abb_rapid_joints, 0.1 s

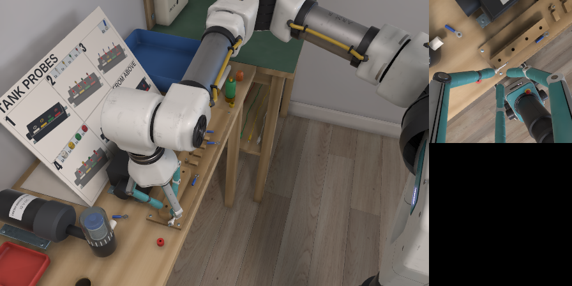R joints 104 14 -94 114 97 -95 -112, 476 47 86, 0 -17 -99, -86 -51 9, 23, tips 0 -18 200, 15 9 199, -16 9 199. Torso joints 265. Base. Camera 204 397 741, 29 -61 -73, -90 -44 1
MoveAbsJ [104.2,14.5,-93.8,114.1,97.5,-95.1,-112.0], vmax, fine, tool0;
g_MoveTo 23.0;
Set_thumb [0.0,-17.6,199.7];
Set_index [15.2,9.2,199.4];
Set_middle [-16.1,8.7,199.4];
Set_torso [264.9];
Set_base [0.0,0.0,0.0];

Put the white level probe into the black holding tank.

MoveAbsJ [103.9,13.3,-93.6,113.9,97.6,-95.5,-116.0], vmax, fine, tool0;
g_MoveTo 22.8;
Set_thumb [0.0,-17.5,199.8];
Set_index [15.0,9.3,199.5];
Set_middle [-16.0,8.6,199.5];
Set_base [0.1,0.0,0.0];
